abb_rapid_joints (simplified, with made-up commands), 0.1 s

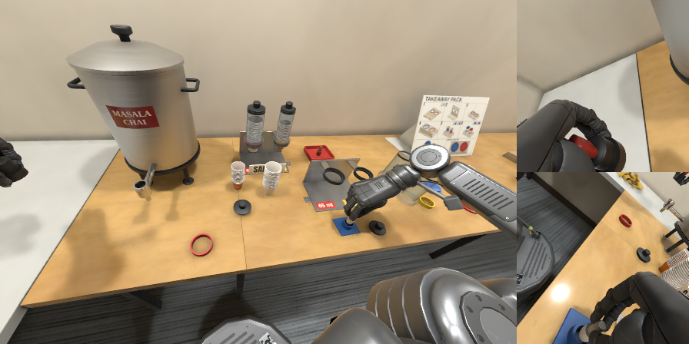R joints 106 122 -96 112 123 -83 -81, 224 -480 70, 0 1 -100, 37 93 1, 6, tips 15 35 124, 24 56 125, 6 55 125, -10 40 62, -21 40 56. L joints 126 46 -105 93 79 -69 54, 614 235 214, 0 0 -100, -100 -7 0, 36, tips 14 -20 125, 23 -71 125, 6 -71 125, -10 -43 56, -22 -41 51. Torso joints 175. Head -32 36. Camera 154 -47 499, 58 -42 -70, -51 -85 9
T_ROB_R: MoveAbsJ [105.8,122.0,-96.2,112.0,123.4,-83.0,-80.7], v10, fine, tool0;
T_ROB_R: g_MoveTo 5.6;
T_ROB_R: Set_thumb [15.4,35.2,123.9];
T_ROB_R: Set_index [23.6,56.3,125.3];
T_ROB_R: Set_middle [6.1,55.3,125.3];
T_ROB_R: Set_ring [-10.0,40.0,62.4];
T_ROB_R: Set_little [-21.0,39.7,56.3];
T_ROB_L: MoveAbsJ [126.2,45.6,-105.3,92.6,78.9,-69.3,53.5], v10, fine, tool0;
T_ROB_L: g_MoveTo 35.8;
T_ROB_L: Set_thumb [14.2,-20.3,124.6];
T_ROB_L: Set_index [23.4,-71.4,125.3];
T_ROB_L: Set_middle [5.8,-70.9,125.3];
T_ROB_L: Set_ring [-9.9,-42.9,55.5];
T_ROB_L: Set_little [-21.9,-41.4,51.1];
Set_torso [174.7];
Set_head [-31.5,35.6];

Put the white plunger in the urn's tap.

T_ROB_R: MoveAbsJ [105.8,120.9,-91.2,116.0,124.5,-82.7,-72.3], v200, fine, tool0;
T_ROB_R: g_MoveTo 0.0;
T_ROB_R: Set_thumb [15.4,40.3,122.8];
T_ROB_R: Set_index [23.4,52.4,124.3];
T_ROB_R: Set_middle [6.0,52.4,124.2];
T_ROB_R: Set_ring [-10.1,40.0,61.1];
T_ROB_R: Set_little [-21.1,39.7,54.3];
T_ROB_L: MoveAbsJ [126.3,45.7,-105.3,92.6,78.9,-69.3,53.5], v10, fine, tool0;
T_ROB_L: g_MoveTo 20.6;
T_ROB_L: Set_thumb [16.4,-38.5,121.1];
T_ROB_L: Set_index [22.5,-61.8,123.3];
T_ROB_L: Set_middle [6.5,-63.4,122.9];
T_ROB_L: Set_ring [-10.1,-42.8,55.6];
T_ROB_L: Set_little [-21.3,-41.0,51.5];
